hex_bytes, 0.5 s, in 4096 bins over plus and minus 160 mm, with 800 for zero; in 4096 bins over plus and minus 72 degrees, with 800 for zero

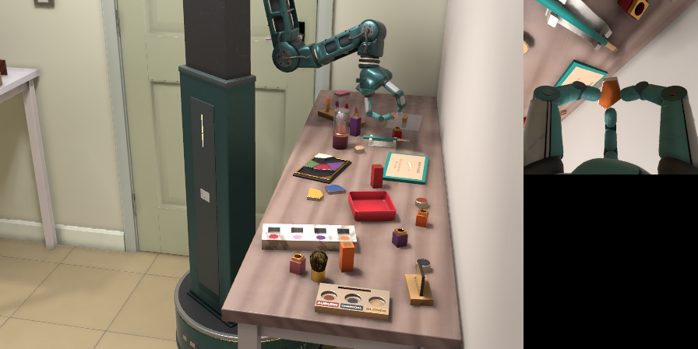R 387 599 1749, 58 75 -32, 80 -60 4, 32, tips 0 -25 136, 21 12 136, -20 12 136. Base. Camera 710, 0 41 91, 100 0 0

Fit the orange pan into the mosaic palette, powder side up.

42634F6CF9AF84B615E2780080080080080080080080080C800800800
